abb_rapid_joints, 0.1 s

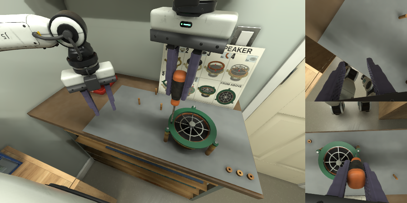R joints 117 8 -83 85 -64 102 -84, 387 21 283, 0 0 -100, 24 97 0, 29. L joints 122 61 -112 120 -74 88 -83, 380 267 150, 0 0 -100, 66 -75 0, 49. Torso joints 385. Base. Head 15 45. Camera 149 22 477, 68 18 -71, 26 -97 0
T_ROB_R: MoveAbsJ [116.6,8.1,-82.9,85.2,-64.2,102.2,-84.3], vmax, fine, tool0;
T_ROB_R: g_MoveTo 29.0;
T_ROB_L: MoveAbsJ [122.0,61.0,-111.8,119.9,-73.8,88.3,-83.2], vmax, fine, tool0;
T_ROB_L: g_MoveTo 48.9;
Set_torso [385.1];
Set_base [0.0,0.0,0.0];
Set_head [15.1,45.0];

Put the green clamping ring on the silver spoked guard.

T_ROB_R: MoveAbsJ [115.9,6.7,-82.1,84.0,-64.8,102.4,-89.5], vmax, fine, tool0;
T_ROB_R: g_MoveTo 19.1;
T_ROB_L: MoveAbsJ [122.0,61.1,-111.8,119.9,-73.7,88.3,-83.2], vmax, fine, tool0;
